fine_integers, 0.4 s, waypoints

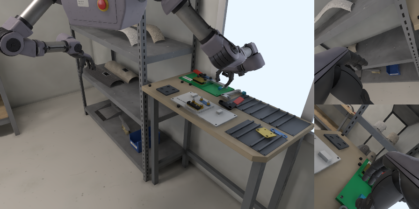R 434 -423 77, 16 26 -95, 33 90 30, 38, tips 15 20 125, 23 73 126, 5 73 125, -11 40 66, -27 38 60. L 182 302 116, 0 0 -100, -100 0 0, 96, tips 15 12 123, 26 -105 124, 5 -106 125, -16 -106 122, -40 -102 103. Base. Camera -839 -595 628, 80 36 -49, 41 -91 0
43394,-42345,7744,5343,29456,4352,3780,1503,2048,12460,2282,7308,12572,500,7348,12526,-1128,3975,6573,-2706,3769,5961,18200,30202,11649,-22218,22192,36,9600,1502,1198,12309,2592,-10545,12443,500,-10622,12529,-1612,-10634,12168,-3973,-10204,10318,0,0,0

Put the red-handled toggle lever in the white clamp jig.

43120,-42586,7738,5351,29473,4326,3795,1520,1980,12480,2272,7353,12585,500,7341,12576,-1176,3970,6583,-2717,3715,5901,17985,29991,11571,-22237,22202,34,9600,1500,1196,12309,2592,-10541,12444,500,-10618,12530,-1612,-10633,12168,-3972,-10202,10319,-5664,-5655,-32
